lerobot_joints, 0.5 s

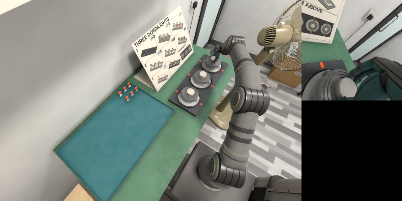R joints 68 39 5 61 1 43 -5, 338 -539 76, 2 0 -100, 50 -87 1, 31, tips 12 17 104, 20 60 105, 4 60 105. Torso joints 479. Base. Camera 234 185 688, 34 -38 -86, -80 -60 -5
{"j1.pos": 67.7, "j2.pos": 38.9, "j3.pos": 4.9, "j4.pos": 61.2, "j5.pos": 0.8, "j6.pos": 42.9, "j7.pos": -4.9, "grip.pos": 38, "thumb_x.pos": 12.2, "thumb_y.pos": 16.9, "thumb_z.pos": 104.0, "index_x.pos": 19.5, "index_y.pos": 60.5, "index_z.pos": 105.0, "middle_x.pos": 4.1, "middle_y.pos": 60.1, "middle_z.pos": 104.8, "t1.pos": 479.4, "forward.pos": 0.0, "left.pos": 0.0, "turn_left.pos": 0.0}

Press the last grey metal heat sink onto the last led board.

{"j1.pos": 67.7, "j2.pos": 38.8, "j3.pos": 4.8, "j4.pos": 60.8, "j5.pos": 0.8, "j6.pos": 43.9, "j7.pos": -4.9, "grip.pos": 43, "thumb_x.pos": 12.3, "thumb_y.pos": 14.7, "thumb_z.pos": 104.3, "index_x.pos": 19.2, "index_y.pos": 63.3, "index_z.pos": 105.2, "middle_x.pos": 4.0, "middle_y.pos": 63.0, "middle_z.pos": 105.3, "t1.pos": 479.7, "forward.pos": 0.2, "left.pos": -0.1, "turn_left.pos": 0.0}
